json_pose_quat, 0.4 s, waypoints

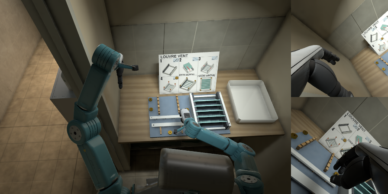R 546 -111 124, 30 0 -95, 95 -4 30, 14, tips 15 32 125, 22 62 126, 4 61 125. L 515 207 603, 0 0 -100, -100 0 0, 96, tips 15 12 123, 21 -106 124, 4 -106 125. Base. Camera -37 119 1216, 57 -1 -82, -7 -100 -4
{"right": {"position": [0.546, -0.111, 0.124], "rotation": [0.105, 0.715, 0.683, 0.107], "gripper": 0.014, "thumb": [0.015, 0.032, 0.125], "index": [0.022, 0.062, 0.126], "middle": [0.004, 0.061, 0.125]}, "left": {"position": [0.515, 0.207, 0.603], "rotation": [0.000, -0.707, 0.707, 0.000], "gripper": 0.096, "thumb": [0.015, 0.012, 0.123], "index": [0.021, -0.106, 0.124], "middle": [0.004, -0.106, 0.125]}, "base": [0.000, 0.000, 0.000]}

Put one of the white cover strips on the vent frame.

{"right": {"position": [0.555, -0.055, 0.085], "rotation": [0.067, 0.717, 0.690, 0.068]}}
